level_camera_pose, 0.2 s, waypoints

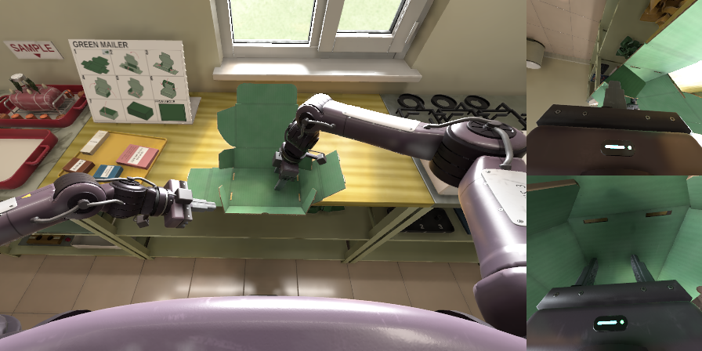R 50 592 410, -26 97 1, -3 0 -100, 61. L -147 532 274, 69 68 25, -30 -5 95, 0. Base. Head 0 54. Camera 1469, 0 81 58, 100 0 0
R513648353474597501497500400061 L463633318569568525470495595000 B500500500 E500500

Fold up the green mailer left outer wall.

R512652352474597501498500400060 L456639319573559535460494592000
